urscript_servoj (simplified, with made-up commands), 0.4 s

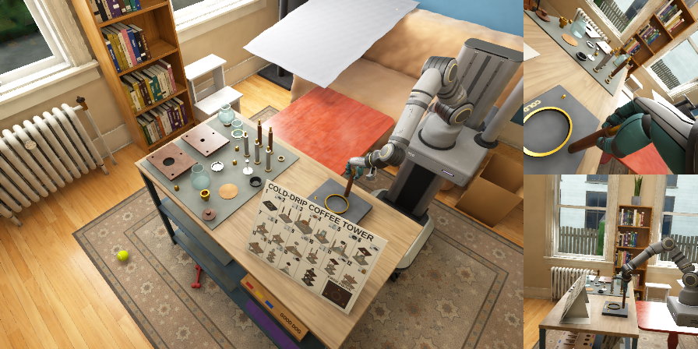R joints 31 35 29 102 119 -67 -52, 470 -152 153, 0 0 -100, -13 -99 0, 13, tips 13 26 104, 18 51 106, 3 51 105. Torso joints 587. Base. Camera 1276 136 1063, -47 -46 -75, -69 73 -1
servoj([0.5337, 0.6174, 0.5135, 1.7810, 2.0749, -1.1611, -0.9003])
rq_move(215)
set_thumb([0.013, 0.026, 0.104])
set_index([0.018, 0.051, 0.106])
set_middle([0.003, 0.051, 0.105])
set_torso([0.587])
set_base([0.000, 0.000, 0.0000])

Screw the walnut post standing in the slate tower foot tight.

servoj([0.4491, 0.8641, 0.4380, 1.3294, 2.4210, -1.5896, -0.4900])
rq_move(255)
set_thumb([0.014, 0.040, 0.100])
set_index([0.017, 0.039, 0.101])
set_middle([0.003, 0.046, 0.103])
set_base([0.000, 0.000, -0.0003])
